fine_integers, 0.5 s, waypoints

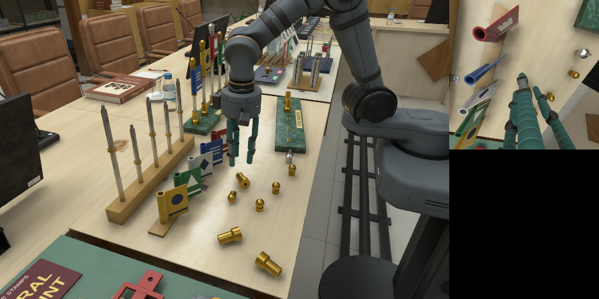R 513 152 71, 0 -1 -100, -40 -92 1, 42. Base. Camera 293 849 535, 30 -80 -52, -93 -36 0
51324,15152,7071,30688,-6425,16,4225,0,0,0

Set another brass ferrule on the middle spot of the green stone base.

51121,15498,1576,30733,-6157,4,4225,1,44,0
